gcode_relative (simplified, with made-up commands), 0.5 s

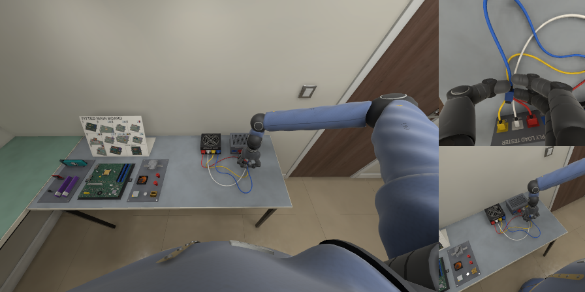R 640 -194 872, 0 1 -100, 28 96 0, 2, tips 0 -14 158, 15 8 159, -15 13 161. Base. Camera 134 -8 1699, 63 0 -77, -1 -100 0

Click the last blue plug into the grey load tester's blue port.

G91 G1 X59.7 Y66.3 Z-11.1 A-0.1 B0.0 C16.4 S0.0
